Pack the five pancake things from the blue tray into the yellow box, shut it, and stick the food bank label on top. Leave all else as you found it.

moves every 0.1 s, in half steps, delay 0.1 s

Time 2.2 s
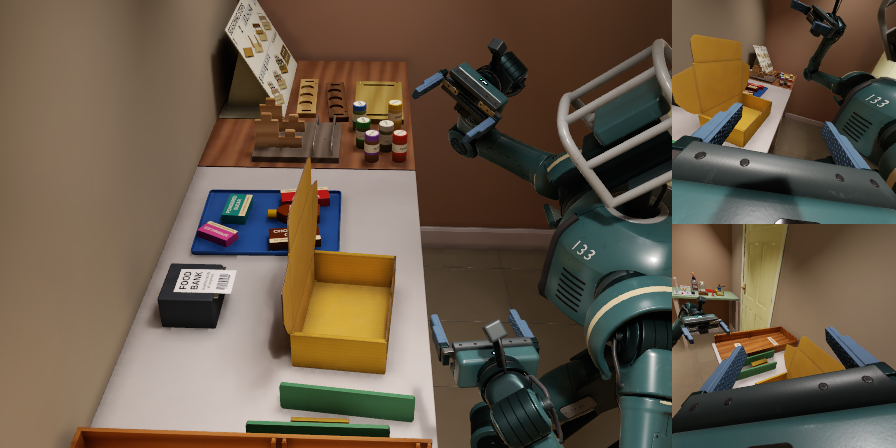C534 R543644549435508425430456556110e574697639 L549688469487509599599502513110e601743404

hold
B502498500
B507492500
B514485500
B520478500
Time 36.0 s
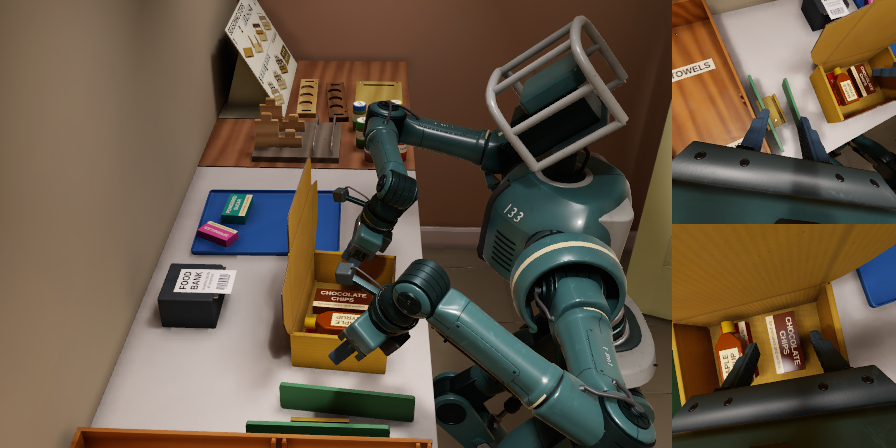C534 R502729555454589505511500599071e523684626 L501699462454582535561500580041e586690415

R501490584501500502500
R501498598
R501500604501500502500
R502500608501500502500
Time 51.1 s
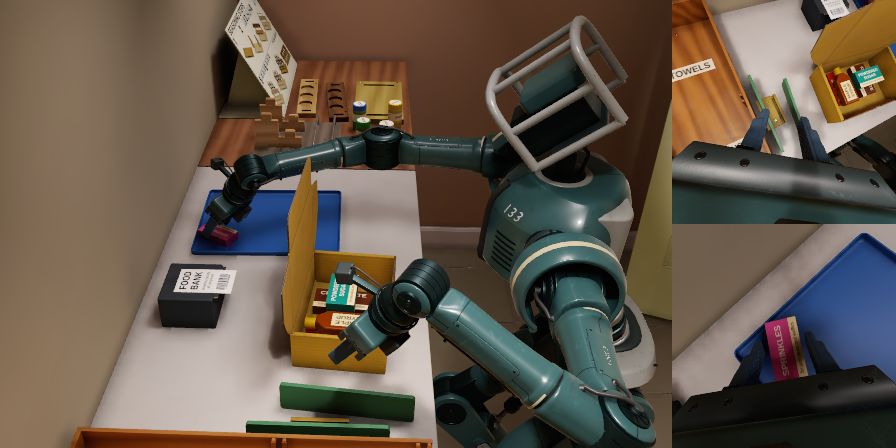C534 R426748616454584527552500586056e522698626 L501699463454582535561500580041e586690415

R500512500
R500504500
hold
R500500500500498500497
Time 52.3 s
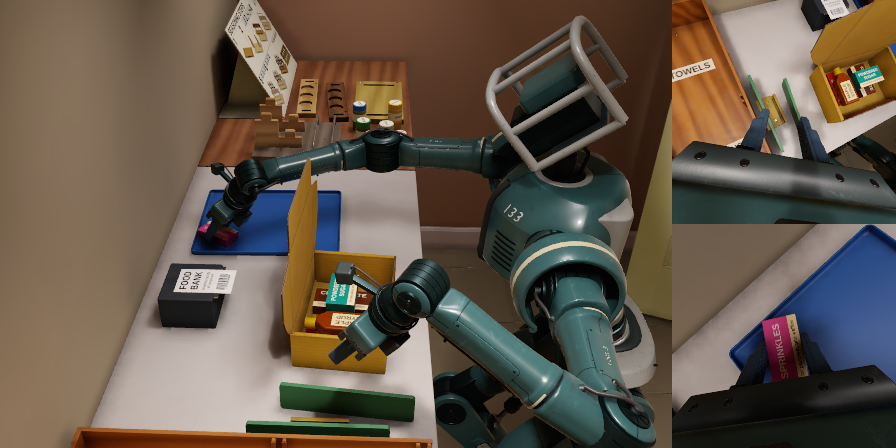C534 R426750616454584527551500586044e523700626 L501699463454582535561500580041e586690415

hold
R500500500500500500497
R500500500500500500497
R500500500500500500497
R500500500500500500497
R500500500500500500497
R500496500500500500497
R500472500500500500497
R502448499500500500497
R513438500500500500497
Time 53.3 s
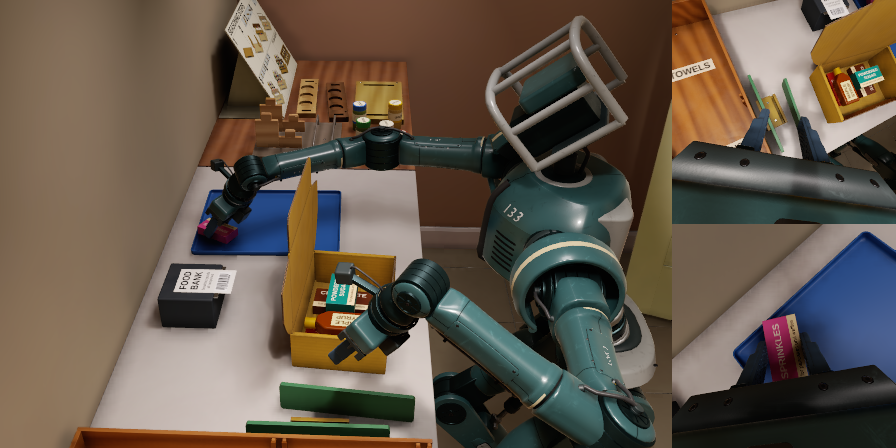C534 R426746616454584527551500586044e523699626 L501699463454582535561500580041e586690415

R528442504500498500497
R551458509500496500497
R574476510500494500497e541484592
R591484511500492500497e548486594
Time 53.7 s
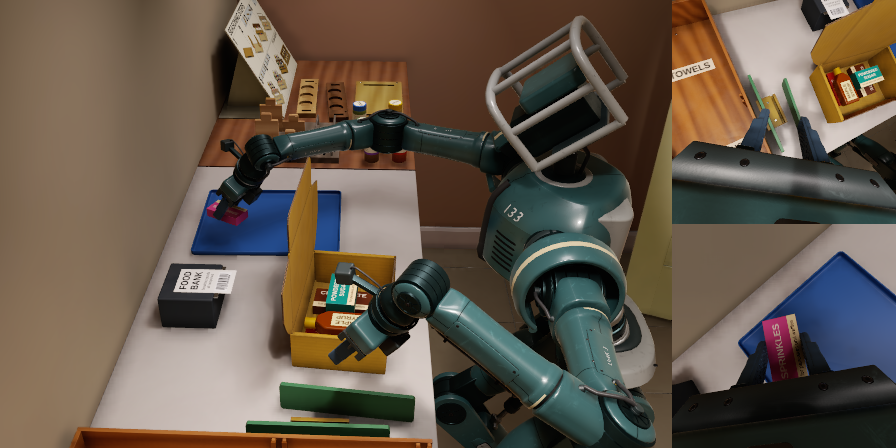C534 R435735617453584527550500587044e526693636 L501699463454582535561500580041e586690415

R600488513499492498497e554490588
R603490514499492498497
R605488514499492498497
R605486514499492498497
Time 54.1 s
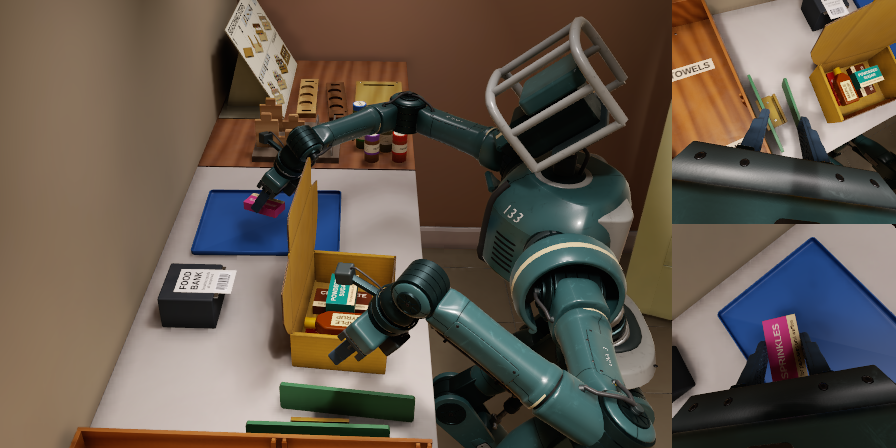C534 R457732620451584524544500590044e538691656 L501699463454582535561500580041e586690415

R603486514499492498497
R603488514499490498497
R604488510499490498497
R601488500500492500497e562492537
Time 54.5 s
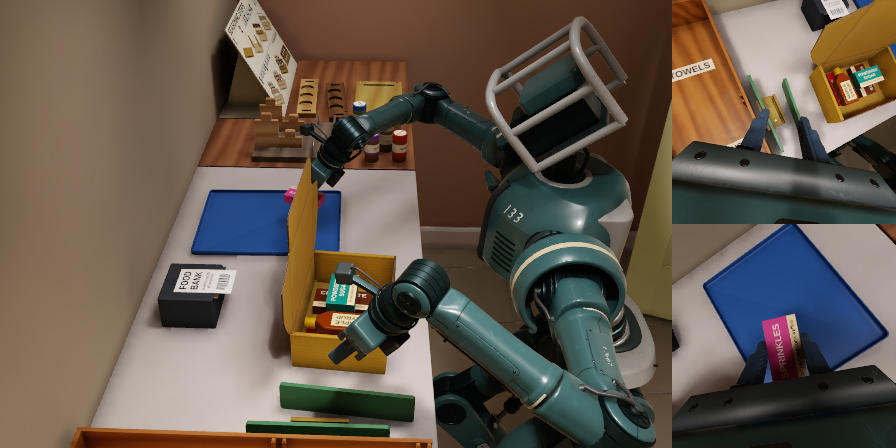C534 R480729623450584520537500593044e553691669 L501699463454582535561500580041e586690415

R598490486499490498497
R584492461499490496497
R564494436501490496497
R538494413501490496497
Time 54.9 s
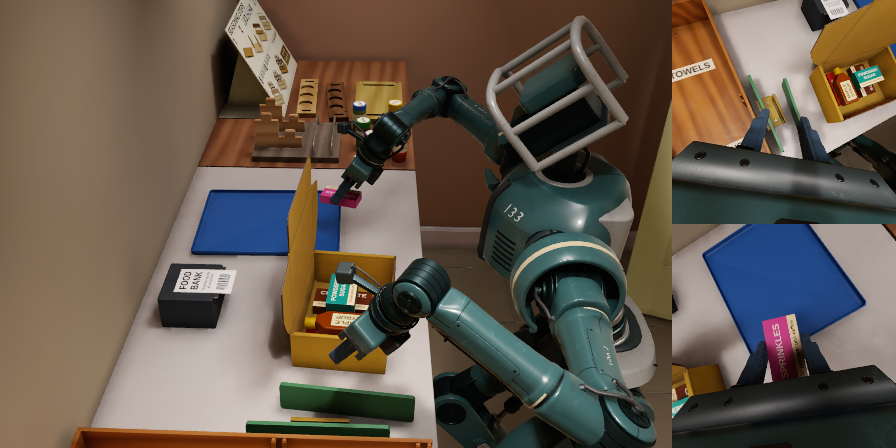C534 R500727618449584516531500595044e563690676 L501699463454582535561500580041e586690415

R519498400499490498497
R507500393500490500497e415478436
R500500391500490500497
R498500392499492503497
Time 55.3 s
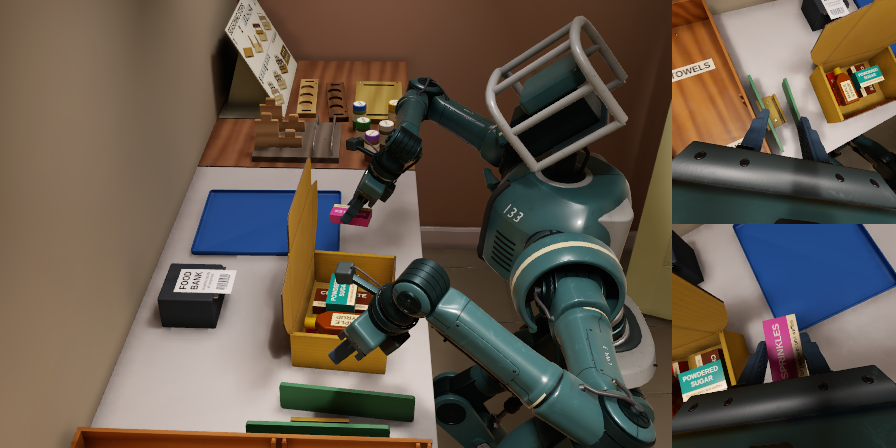C534 R503726596448585513523499597044e548686665 L501699463454582535561500580041e586690415

R497500394499492503500
R497500394500490500497
R498500394500490500500
R497500396498492501500e456490407
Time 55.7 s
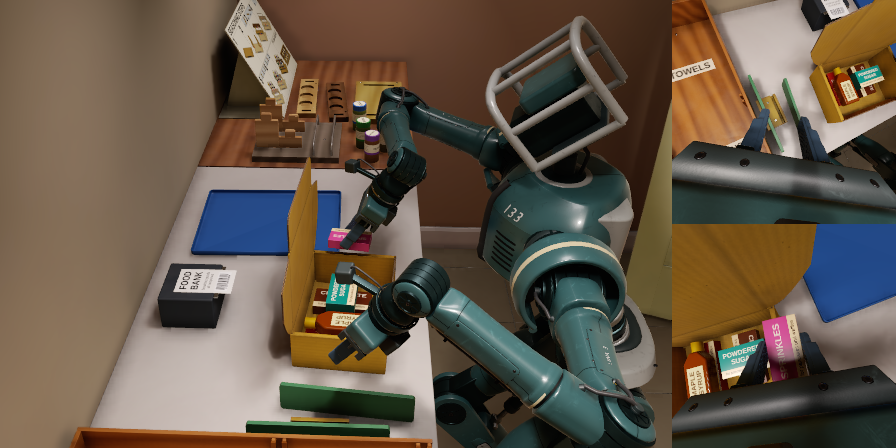C534 R503726572447584510517499599044e531684645 L501699463454582535561500580041e586689415

R498500404498492501500e468490416
R498498427e479492433
R498498454500496500500
R499500477
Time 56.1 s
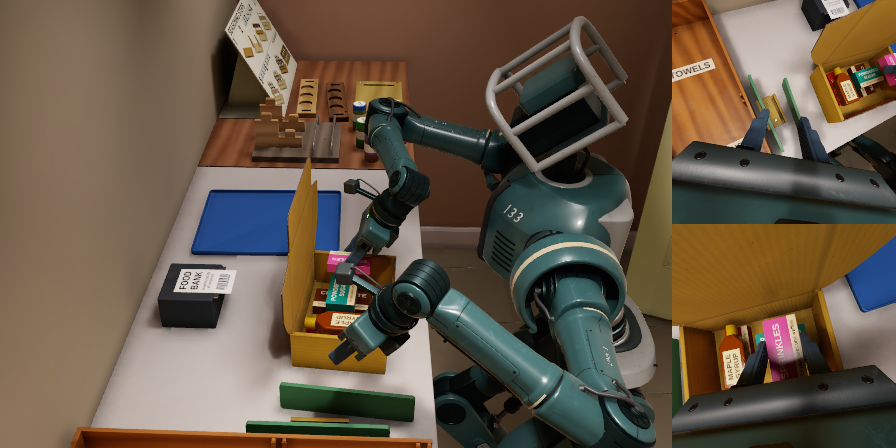C534 R503726554446584507512500599044e524682626 L501699462454582535561500580041e586690415

hold
hold
hold
hold
R492520502
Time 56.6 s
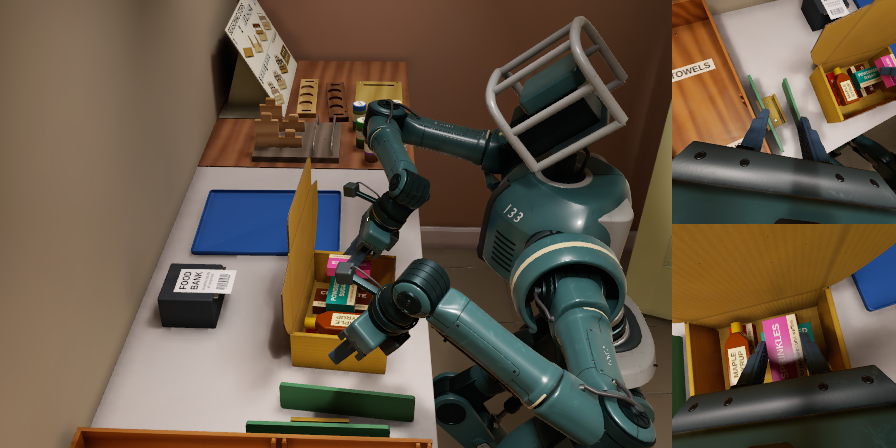C534 R502726552446584506511500599044e523682624 L501699463454582535561500580041e586690415

R486540502500500500497
R484546503500500500497
R488542502500500500497
R494534500500500500497
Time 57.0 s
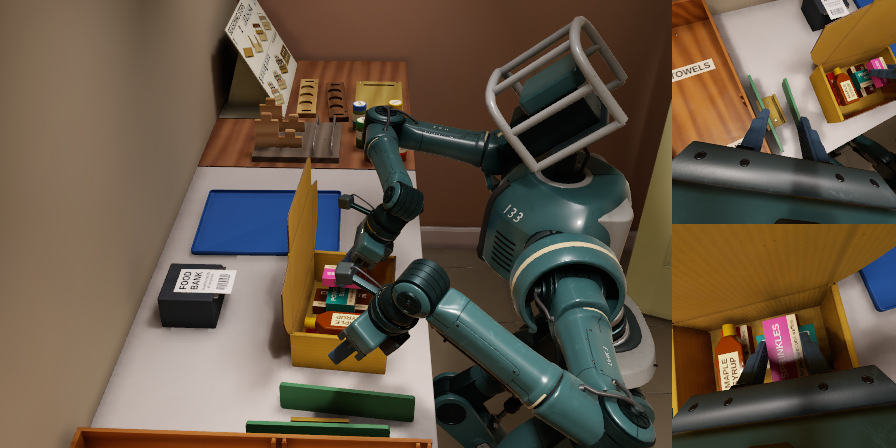C534 R500734552447584506511500599044e523685624 L501699463454582535561500580041e586690415

R498524501500500500513
R500512500
hold
hold
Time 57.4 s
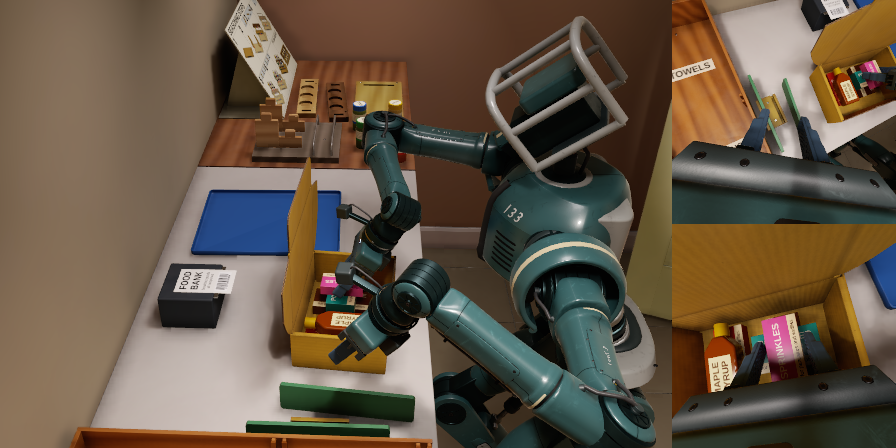C534 R499739552447584506511500599057e522689624 L501699463454582535561500580041e586690415

hold
hold
R502474499
R504448501500498500500
R507436510499490503500
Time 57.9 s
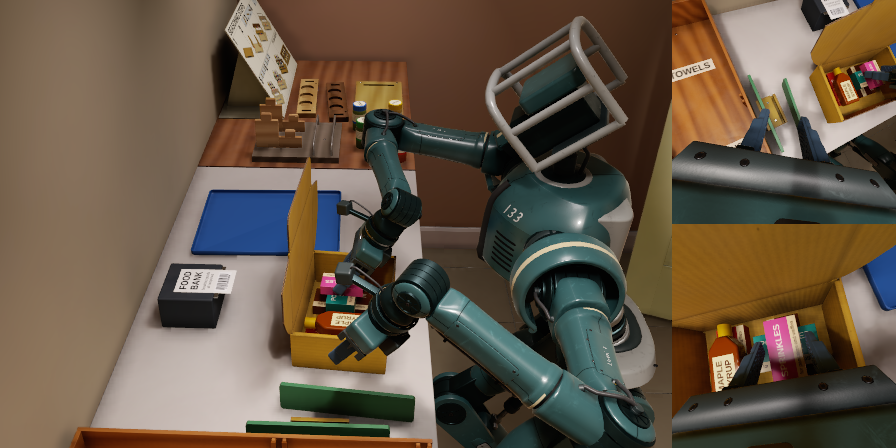C534 R500735552447584506511500599057e522687624 L501699463454582535561500580041e586690415

R507438523497480505500
R506450532498472507500
R505462536498468507483
R504468539498466507500
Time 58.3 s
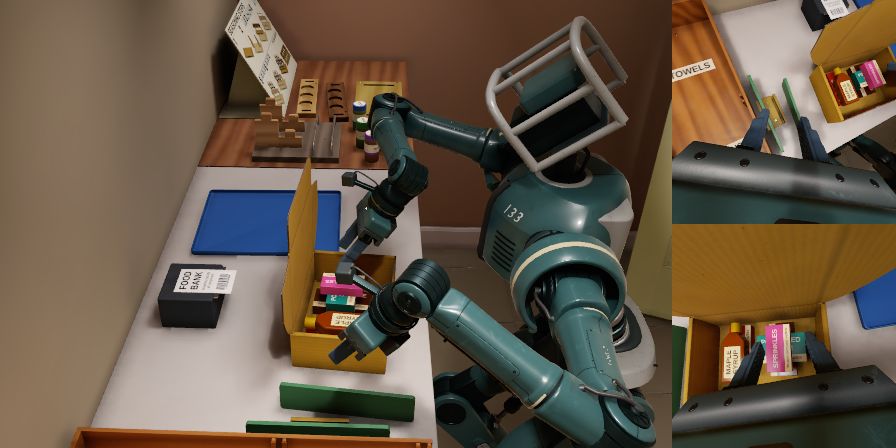C534 R501723558443582496494501600057e526682633 L501699463454582535561500580041e586690415

R504470539496466508500
R504470539496466508500
R504470539498468507500e552502574
R506470538498468507500
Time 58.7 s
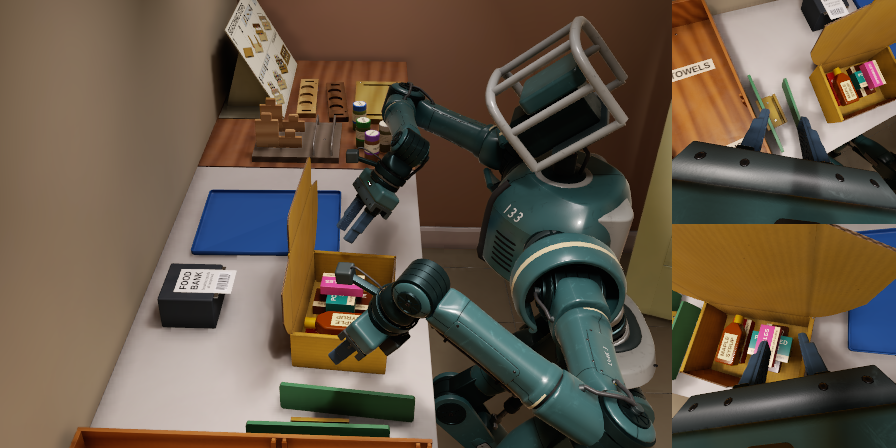C534 R502716566442579478468503595040e535683651 L501699463454582535561500580041e586690415

R506470538498466507500
R506470538498466507500
R507470537497466509500
R508470539497466509500
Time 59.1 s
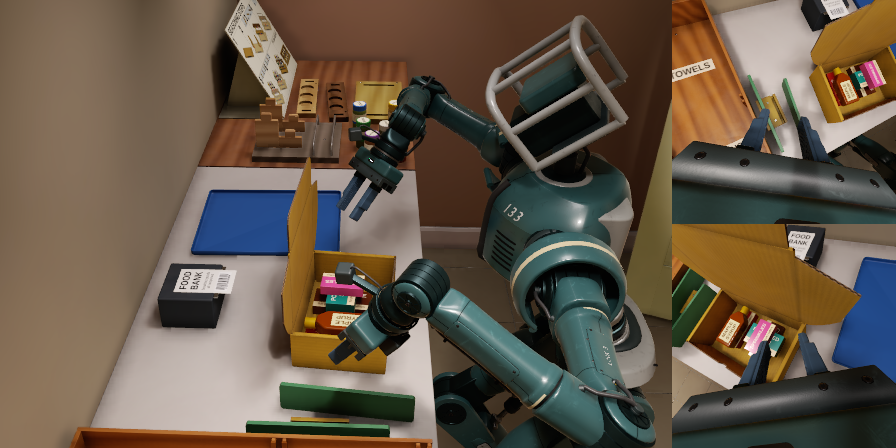C534 R503709575446575462445502584040e548685665 L501699463454582535561500580041e586690415

R506470540498468507500
R504474534498472507500
R503480524498478507500
R502488514499488504500
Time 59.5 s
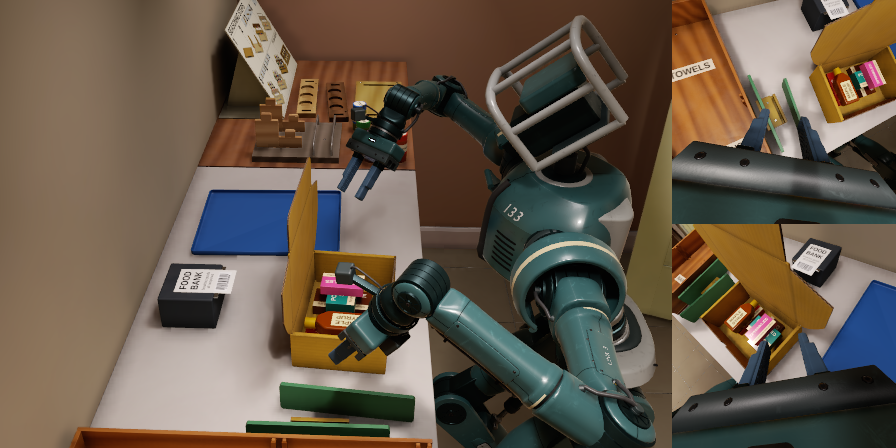C534 R505703583452571449427501569040e561689675 L501699463454582535561500580041e586690415

hold
hold
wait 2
B499501500
B494505500
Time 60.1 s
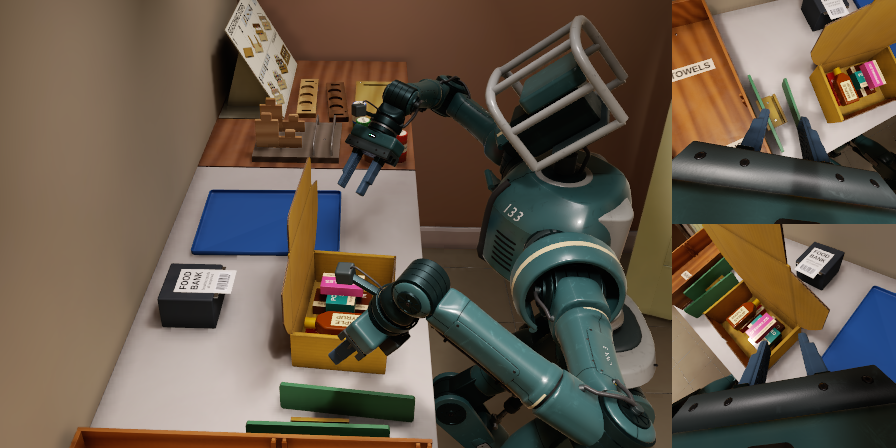C534 R505702584453570447425500566040e564689676 L501699463454582535561500580041e586690415

B485512500
B475520500
B467526500
B462529500
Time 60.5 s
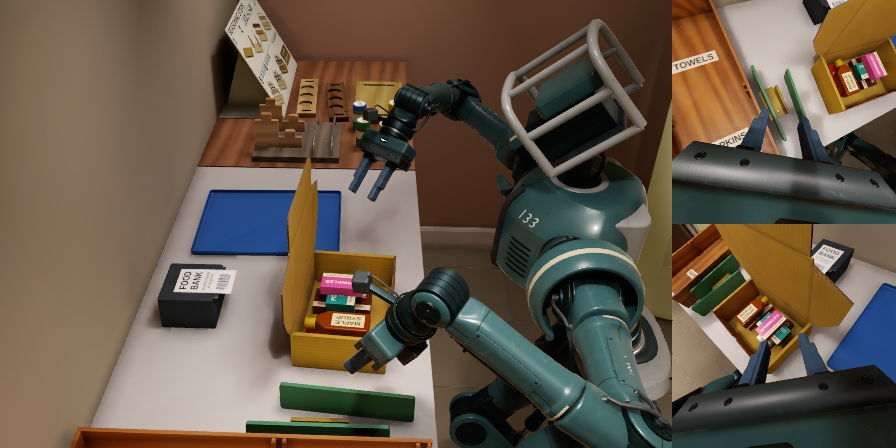C534 R512702577453570447425500566040e570689671 L509699456454582535561500580041e592689410

R502500499 B462529501
B466526501
B472522500
B481515500
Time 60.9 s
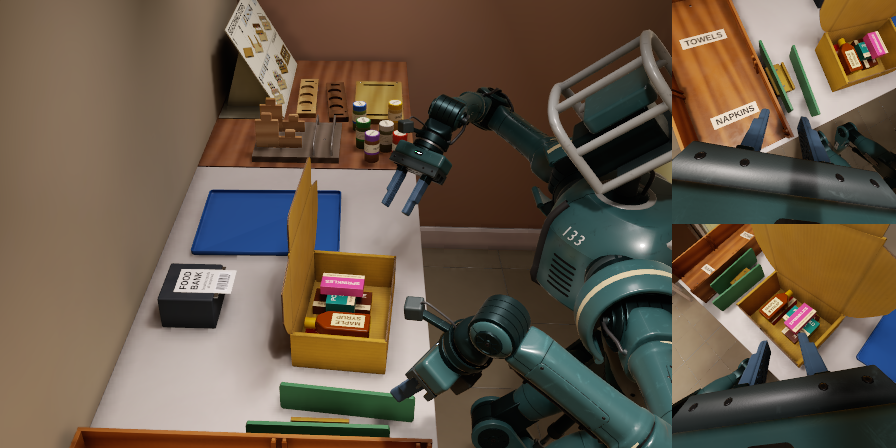C534 R528702564453570447425500566040e585689657 L525699442454582535560500580041e608690396

B491507500
hold
hold
hold
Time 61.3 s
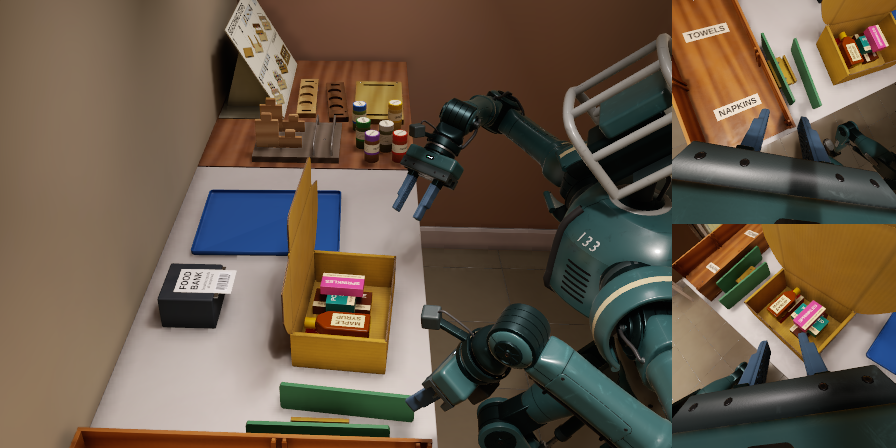C534 R532702561453570447425500566040e591689653 L528699440454582535560500580041e613690392

hold
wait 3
L499500498502498499500
L498500494506496498500
L498498492510496497500
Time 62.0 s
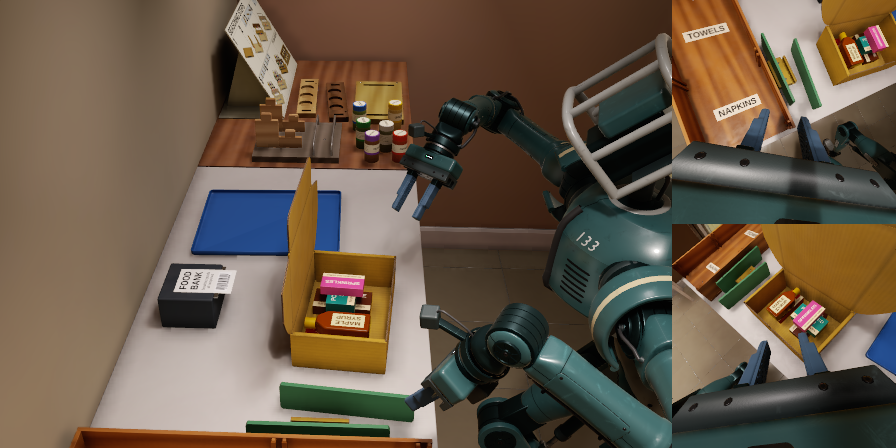C534 R532702561453570447425500566040e590689653 L528699440454582535560499580041e613690392

L497498490513494494500
L496498489515492493500
L496500489517492493500
Re502500499 L496498489520492492500e494522500
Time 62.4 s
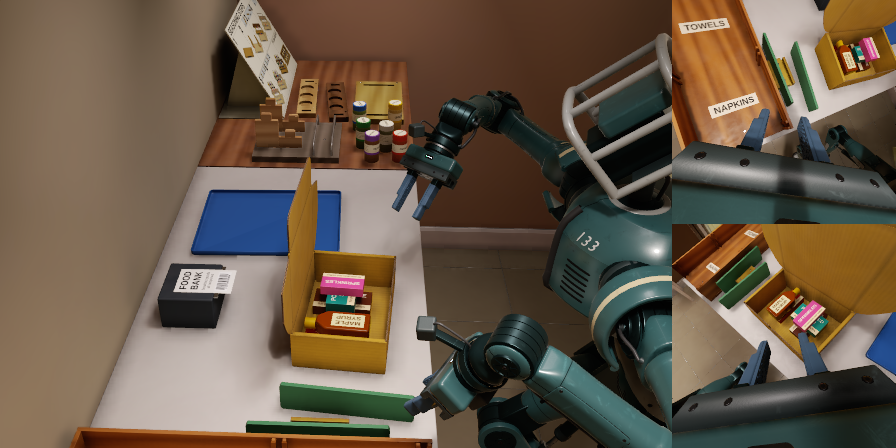C534 R532702561453570447425500566040e590689653 L527699438455580540556490582041e613692392

L495498489524492489500e491526499
L491496490526492488500e487524500
L489500493527492487500e484526503
L489498497529492487500e482526503
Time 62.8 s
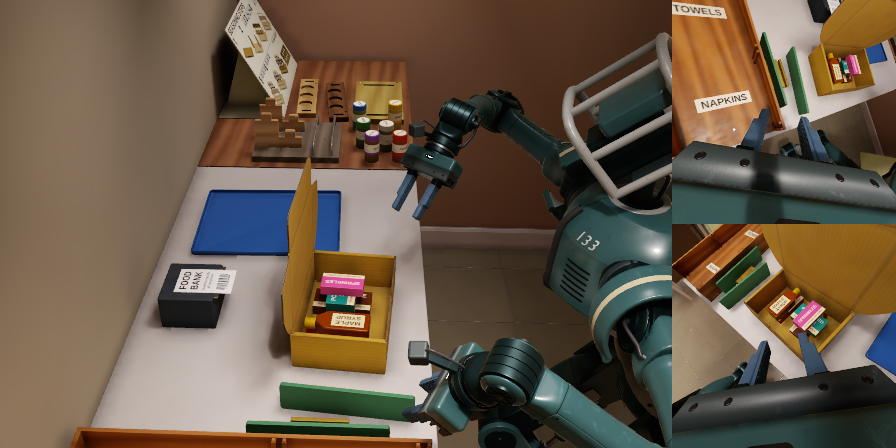C534 R532702561453570447425500566040e590689653 L526698435459575552549471582041e611697392

L487496500529496485500e476524505
L484492503529498485500e471522507
L482490510531498484500e465520509
L481488514530502482500e461514510
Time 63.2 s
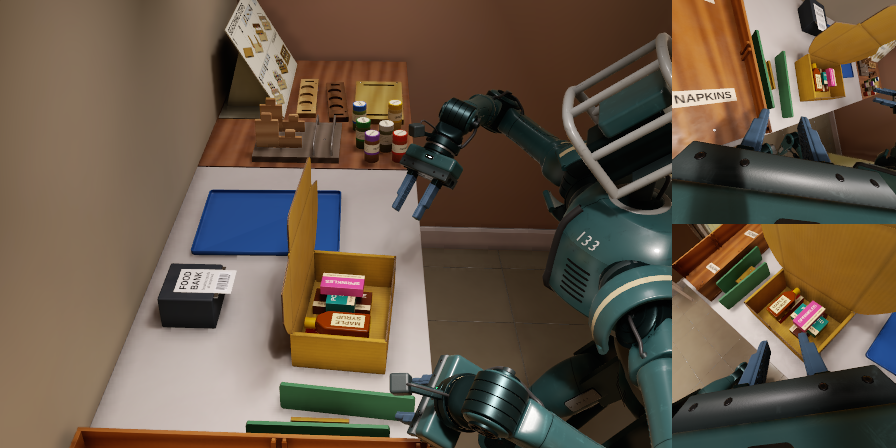C534 R532702561453570447425500566040e590689653 L523697435464566566542448574041e606703393

L478484517528504483500e454508512
L475482520524506484500e450506515
L468480525519508488500e447500518
L458482528513512496500e434496524
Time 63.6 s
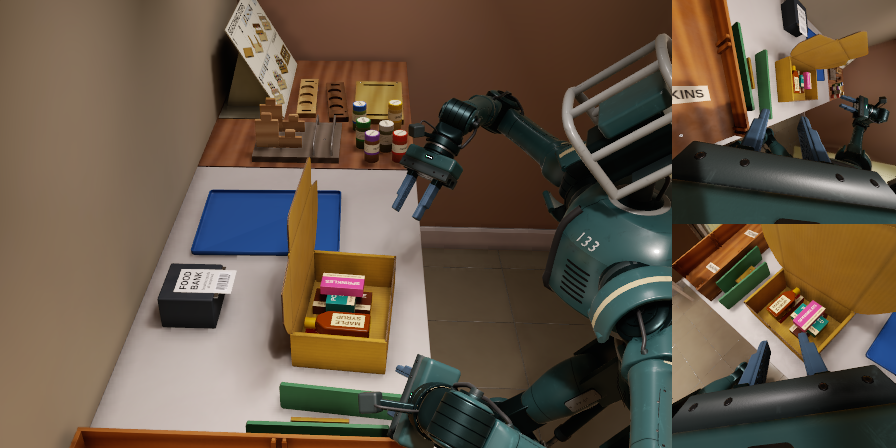C534 R532702561453570447425500566040e590689653 L518694439474554580535428560041e596705396

L443488532505520509500e423498536
L424496538493526525500e410488549
L415504545481530539500
L417512551473532548500
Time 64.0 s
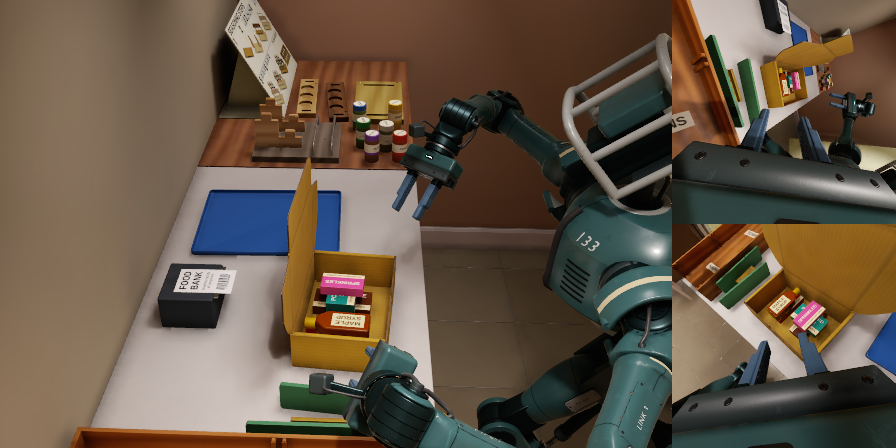C534 R532702561453570447425500566040e590689653 L506692446484550585548429551041e578704404

L423516555470536547500
L434514556470536545500e426476571
L444512555469538541500e439476573
L452510555469538537500e447472571
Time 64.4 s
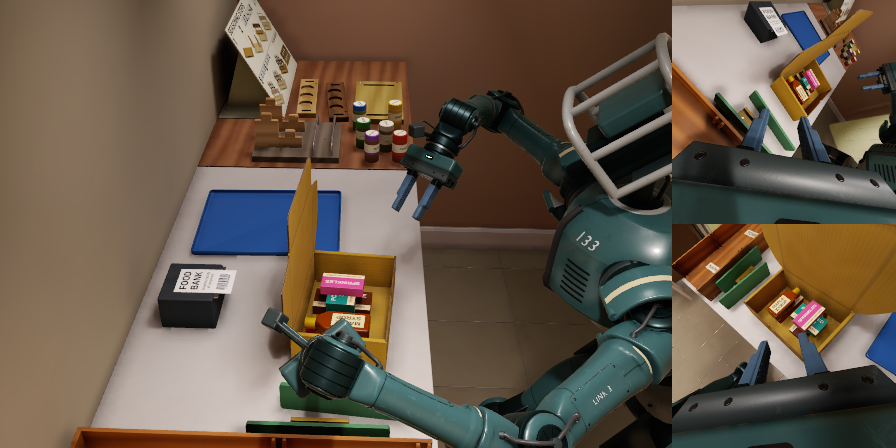C534 R532702561453570447425500566040e590689653 L489694458487562577580461545041e561699419

L460508554470536532500e459466565
L470506551471536528500e467466563
L477502547472534523500e471468563
L484500545475532520500e477470555
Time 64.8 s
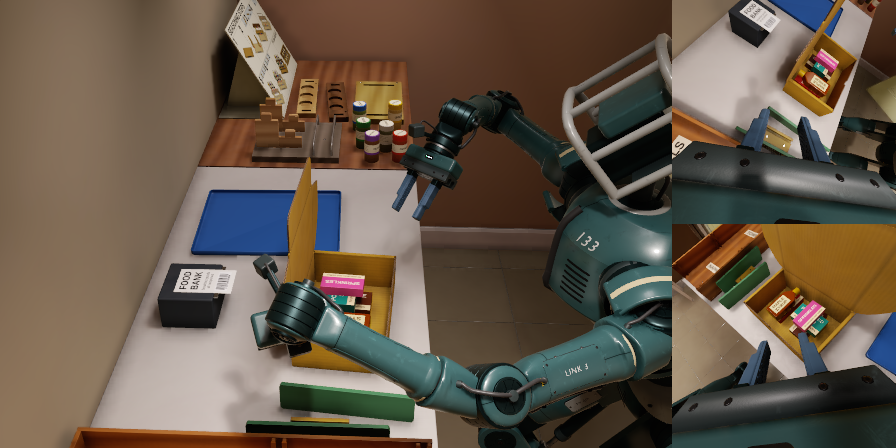C534 R532702561453570447425500566040e590689653 L480696469491576564597491524041e551691435

L489500539478530517500e484474549
L491498532481526514500e487476546
L496496526485522511500e490478536
L498498520486518509500e492482530
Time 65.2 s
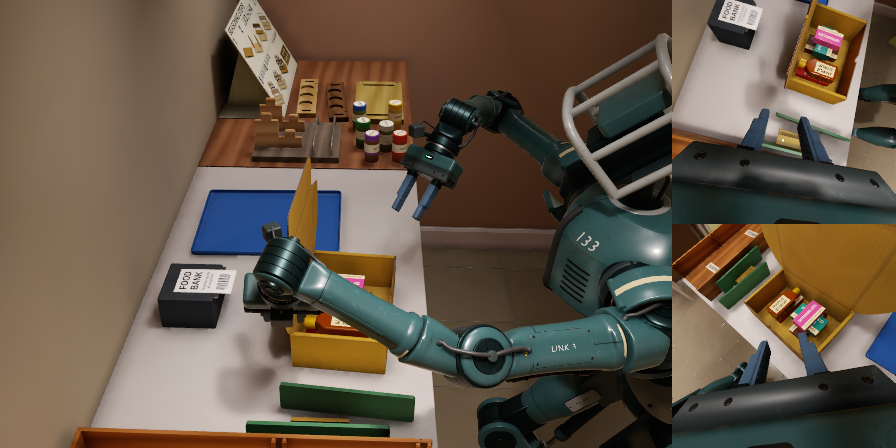C534 R532702561453570447425500566040e590689653 L477696478494585552600506501041e546685446

L498498515489512505500e495488525
L499498511492508502500
L499500504496504501500
L500500500
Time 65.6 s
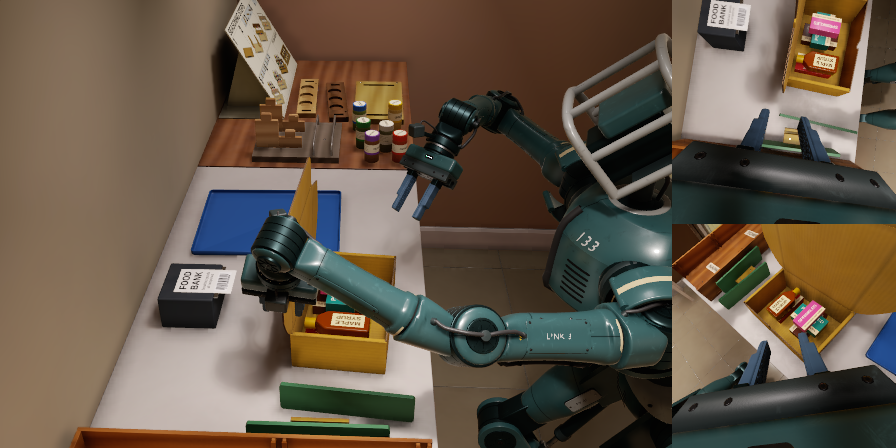C534 R532702561453570447425500566040e590689653 L477695482496589545599510489041e545682452

hold
hold
hold
R478486511498494501500
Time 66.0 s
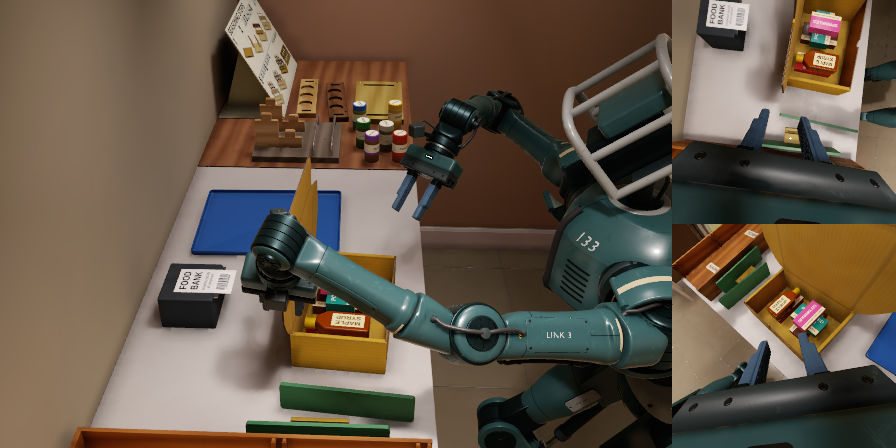C534 R532702561453570447425500566040e590689653 L477695482496590544599510489041e545682452

R453472523496486501500
R435462533495480504500
R422454539493478504500
R419450542493478504500
